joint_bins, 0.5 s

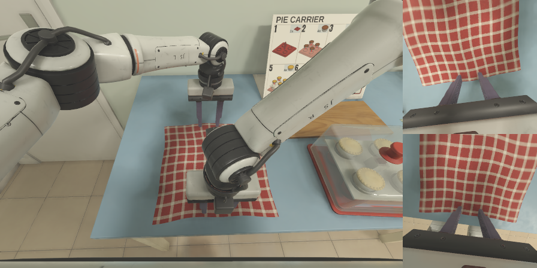R joints 118 6 -125 128 -84 49 109, 264 -38 844, 0 0 -100, 3 -100 0, 50. L joints 93 -6 -110 49 -74 76 53, 552 -27 844, 0 0 -100, -2 100 0, 50. Torso joints 336. Base. Head 0 52. Camera 145 0 1298, 62 0 -79, 0 -100 0

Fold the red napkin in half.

123 125 123 125 120 125 132 100 123 127 126 125 126 125 127 99 128 128 128 128 128 128
